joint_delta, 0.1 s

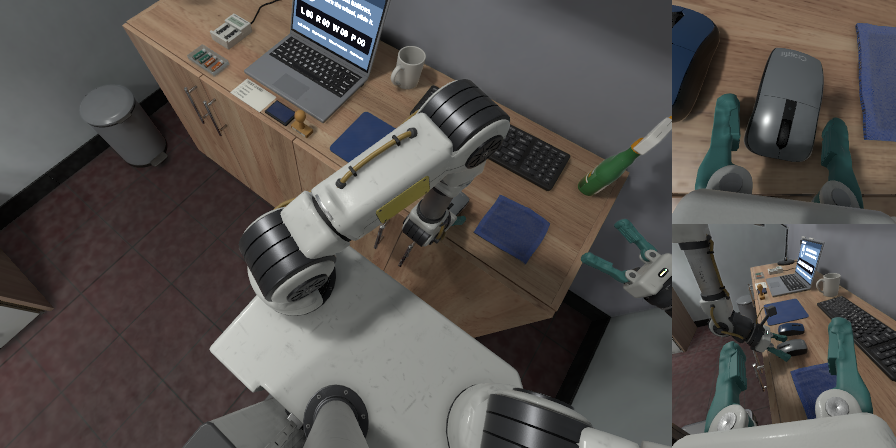R joints 72 59 47 108 -139 -70 -146, 434 -197 256, 21 98 -7, 97 -19 15, 72. L joints -20 62 3 120 -164 52 -2, 464 54 21, 76 -8 -65, -11 -99 0, 72. Torso joints 713. Camera -11 36 792, 32 25 -91, 62 -78 0

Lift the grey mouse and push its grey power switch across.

L500499500500501498499460
